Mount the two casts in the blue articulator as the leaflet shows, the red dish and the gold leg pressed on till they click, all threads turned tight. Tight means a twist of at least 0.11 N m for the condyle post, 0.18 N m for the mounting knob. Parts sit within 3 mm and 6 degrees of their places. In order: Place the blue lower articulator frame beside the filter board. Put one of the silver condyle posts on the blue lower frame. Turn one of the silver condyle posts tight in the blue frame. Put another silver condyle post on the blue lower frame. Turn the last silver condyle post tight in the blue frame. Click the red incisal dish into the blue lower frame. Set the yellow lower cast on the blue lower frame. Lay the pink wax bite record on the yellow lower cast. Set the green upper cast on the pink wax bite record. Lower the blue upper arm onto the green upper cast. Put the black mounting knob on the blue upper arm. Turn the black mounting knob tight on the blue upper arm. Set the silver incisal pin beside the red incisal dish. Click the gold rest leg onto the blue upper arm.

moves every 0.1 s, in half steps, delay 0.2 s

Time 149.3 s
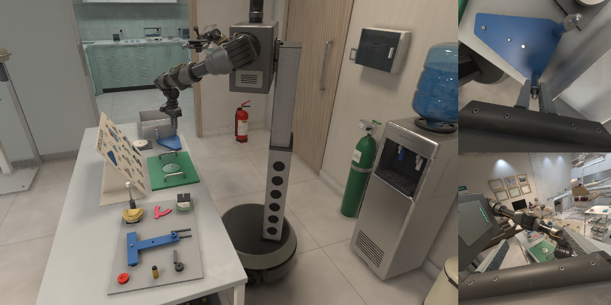C529 R450559662480507402402502520110e525579735 L419669629500600500429500570016e446580579

L500502498500614500500
L500502496500614500500
L500502496500612500500
L500502496500612500500
L500502496500612500500
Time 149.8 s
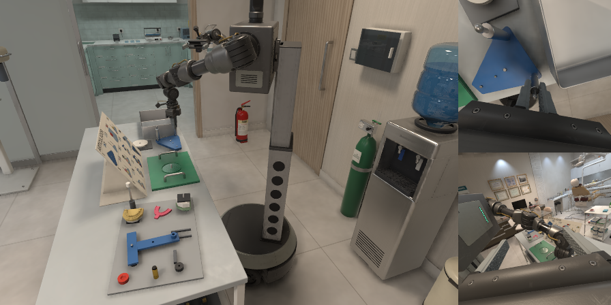C529 R450559662480507402402502520110e525579735 L419669630500600500532500595016e445578580

L500502496500614500500
L500502496500614500500
L500502496500610500500
L500502496500592500500
L500502496500574500500
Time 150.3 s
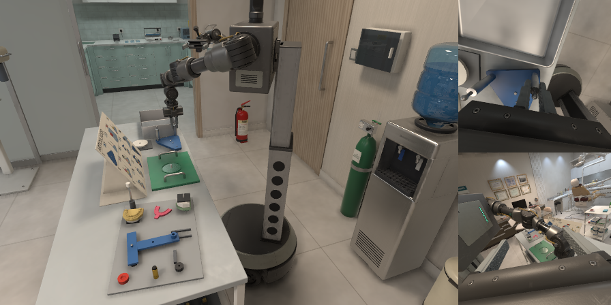C529 R450559662480507402402502520110e525579735 L419669630500600500594500534016e445575581

L498502496500564500500
L498502496500562500500
L500502496500562500500
L500502498500558500500
L500502498500538500500
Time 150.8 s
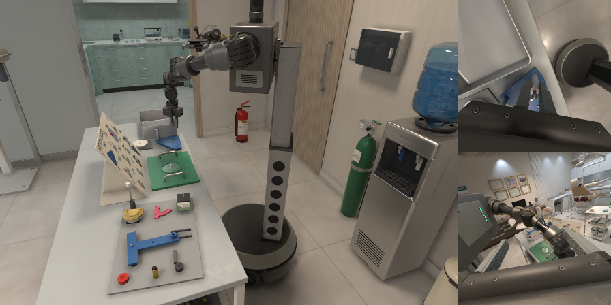C529 R451559662480507402402502520110e525579735 L419669630500600500593500463017e444572581

L500502500500516500500
hold
L502502500
hold
hold
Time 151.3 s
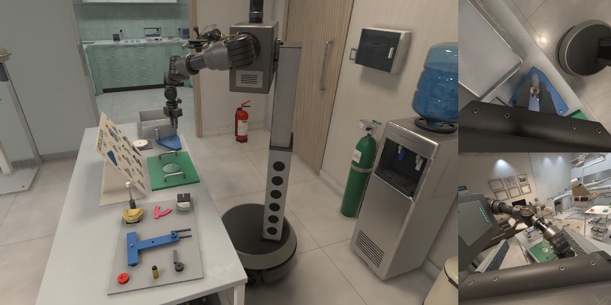C529 R450559662480508402402502520110e525579735 L419669629500600500582500443016e443570581

L502502500500524500500
L502502500500542500500
L502502500500536500500
hold
hold
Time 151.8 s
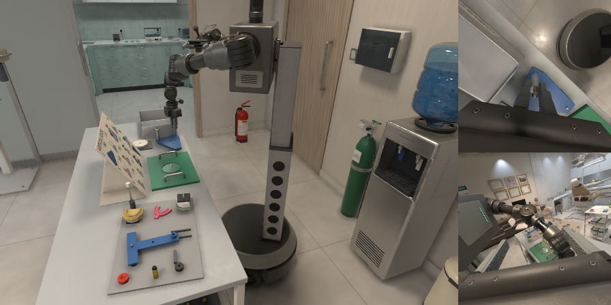C529 R450559662480508402402502520110e525579735 L419669629500600500571500430016e443569581

hold
L502502500500500500513
hold
hold
hold
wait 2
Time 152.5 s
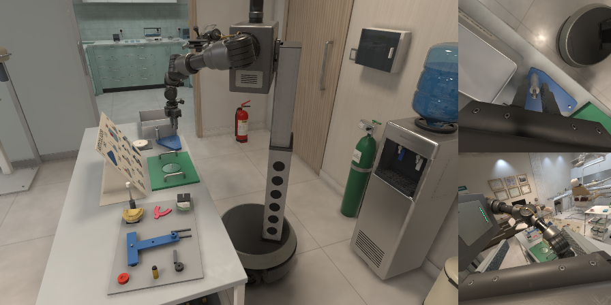C529 R450559662480508402402502520110e525579735 L419670629500600500569500427029e443569581

L502486500
L502464500
L498440498500498500500
L497424492500492500500
L493418471498480502500
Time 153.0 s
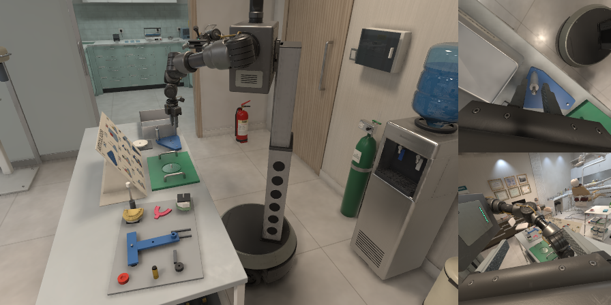C529 R450559662480507402402502520110e525579735 L420667629500600500569500427029e441567580

L485424440495470506500
L480438413495464507500
L479452399495460506500e448460411
L480464391495460506500e456460408
L483472389495460507500e464466407
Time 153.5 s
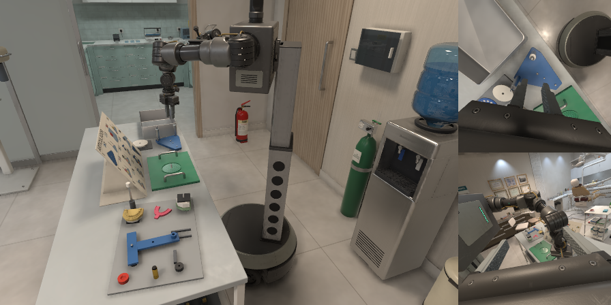C529 R450559662480507402402502520110e525579735 L416647616496600497583502444029e429553567

L485478388497460508500e469472406
L487482388497460508500e476464411
Re502502500 L489486388497462508500e482466415
L491490384497462508500
L491490384497460508500
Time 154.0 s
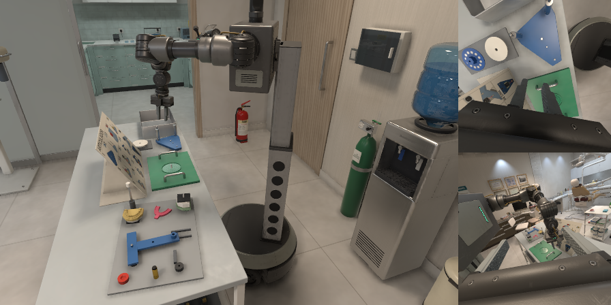C529 R450559662480508402402502520110e525579735 L412640588490599492597508477029e419543542

L493492384499460510500
L493494384499462512500e500478411
L497496387499462512500e505470422
L499496387499462510500e510478417
L501498387501462510500e514494409
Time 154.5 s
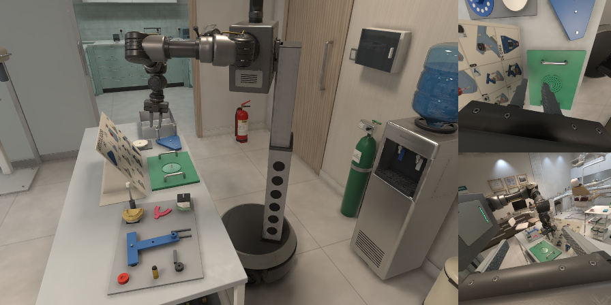C529 R450559662480508402402502520110e525579736 L410638561486598488598515508029e417539518

L499498387501462512500e519496404
L501502385501462512500e525500402
L504502382501462512500e532502401
L505502386503464512500e535506405
L505502388502464514500e544510400
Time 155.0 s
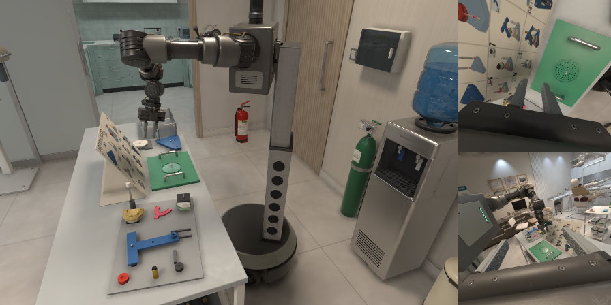C529 R450559662480508402402502520110e525580736 L410638529480596482586526544029e422536495

L507506386502462514500e552518399
L510510382502462514500e560518400
L509508384504462517500
L509510384504464517500
L511510389504464515500
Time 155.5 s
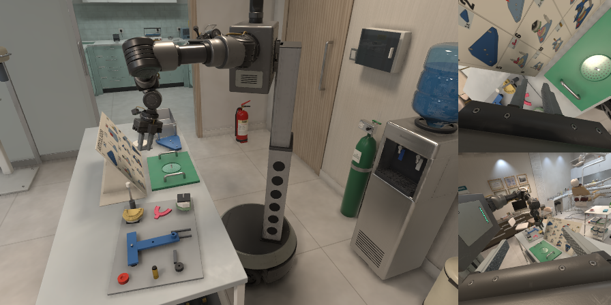C529 R450559662480507402402502520110e525579736 L412639500475594477563534570029e434539469

L513510387504464517500e597530412
L515510389506464517500e602526417
L515512387506464517500e605524426
L515512389506464519500e602516437
L517516387506464519500
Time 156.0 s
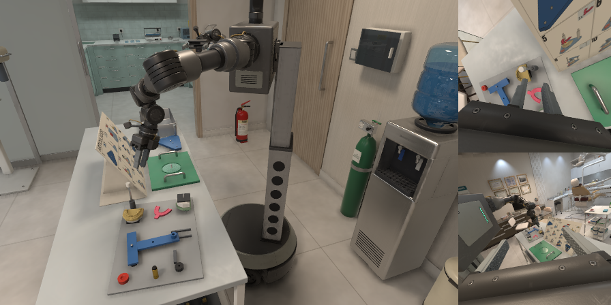C529 R450559662480508402402502520110e525580736 L414642474470592473536537586029e456545445

L517516389506466519500
L519518387508466519500
L519520389508466519500
L521522390508466519500
L521524392510466521500
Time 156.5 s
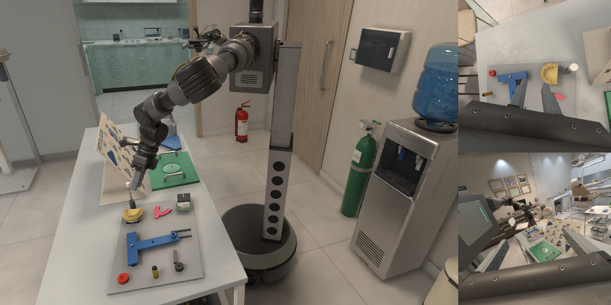C529 R450559662480508402402502520110e525579736 L419647442465588468498533594029e481547433

L521528392510466521500
L520530394510466521500
L518532397510468521500
L518536399510468521500
L514544399512468521500
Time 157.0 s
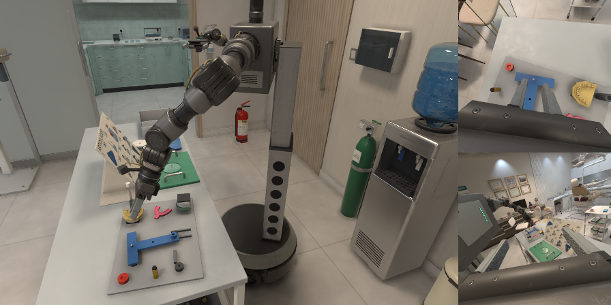C529 R450559662480508402402502520110e525579736 L424653416461585464467524591029e493547429

L511552405512470521500
L505556418510472521500e445542520
L497554439508476517500e451556521
L490552461507482513500e463560522
L491546477505488509500
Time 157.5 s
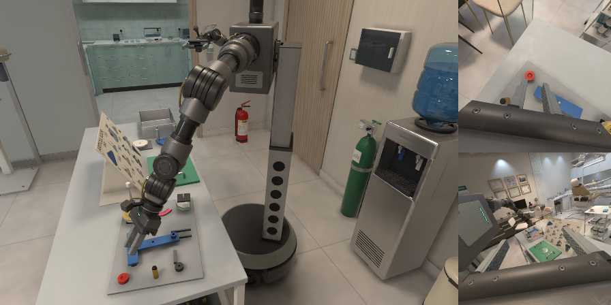C529 R450559662480508402402502520110e525579736 L427665390456580459439506579029e485552432

L491534489504494504500
L496518498502498502500
R500500500
L500502504
hold
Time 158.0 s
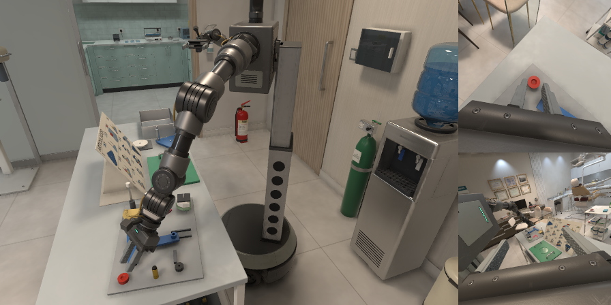C529 R450559662480508402402502520110e525579736 L425673384454579459433500574029e479563436

L498502502500500500520
L498506498
L496512496
L494514495
L493518495
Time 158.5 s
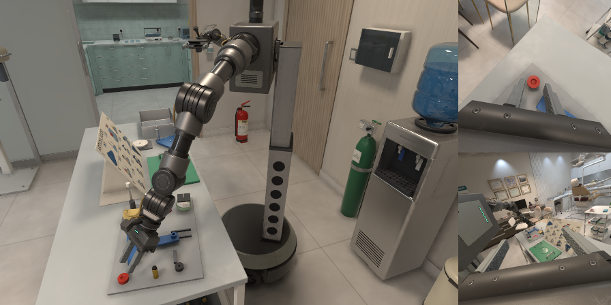C529 R450559662480508402402502520110e525579735 L425674384454579459433500574037e478564436

L487526490
L483536486
L485536488
L491528491
hold
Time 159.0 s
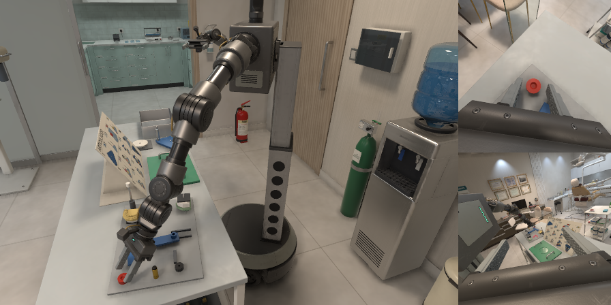C529 R450559662480508402402502520110e525579736 L422681382454579459433500574049e475573440

L500502498
L500498500
hold
hold
R500500500 L500500500500500500460
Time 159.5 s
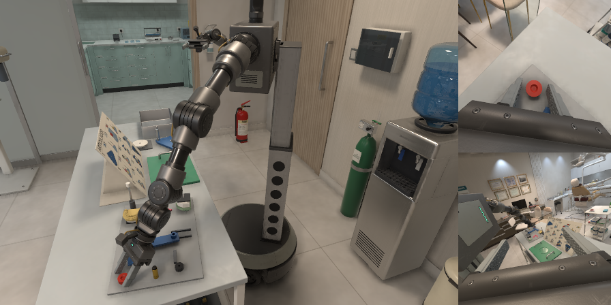C529 R450559662480508402402502520110e525579735 L421683381454579459433500574049e474579443

L500500500500500500460
L500500500500500500460
L500500500500500500467
hold
hold
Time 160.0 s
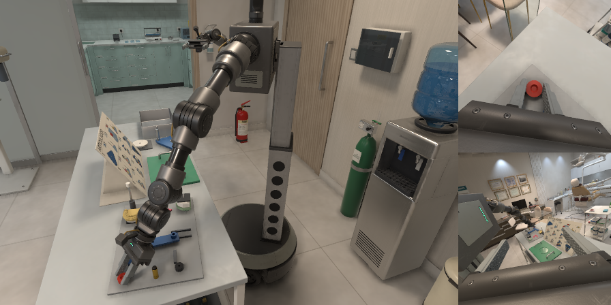C529 R450559662480508402402502520110e525579736 L421683381454579459433500574031e474580443

L500488500
L500466500
L501444508
L501430526
L502430553500504500500
L501436581
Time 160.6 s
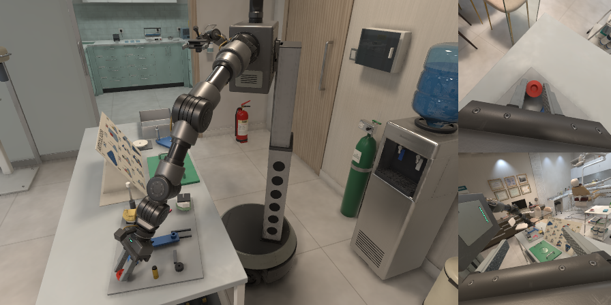C529 R450559661480508402402502520110e525579736 L420679381454579458433500574031e475571440

L501446599502506500500
L500456609502508500500
L501466611502510500500
L501472615500512500500
L501476615500516500500
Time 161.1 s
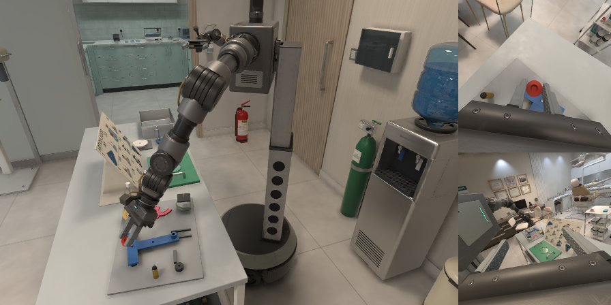C529 R450559662480507402402502520110e525579736 L421663399453578460435500576031e485552432

L500480619500518500500
L500482619500520500500
L500484619500524500500
L500486619502526500500
L500490619502530500500
